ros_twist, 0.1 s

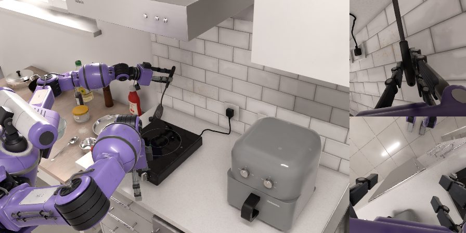R 450 -55 248, 0 0 -100, 0 100 0, 128. L 621 676 250, 88 28 -38, -30 95 1, 23. Camera 533 -961 1133, 5 82 -57, 99 -11 -7

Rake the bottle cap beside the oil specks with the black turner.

right_twist: {linear: {x: 0.000, y: 0.000, z: 0.000}, angular: {x: 0.00, y: 0.00, z: 0.00}}
right_gripper: {position: 0.128}
left_twist: {linear: {x: -0.053, y: 0.063, z: -0.017}, angular: {x: -0.09, y: 0.15, z: 0.72}}
left_gripper: {position: 0.000}
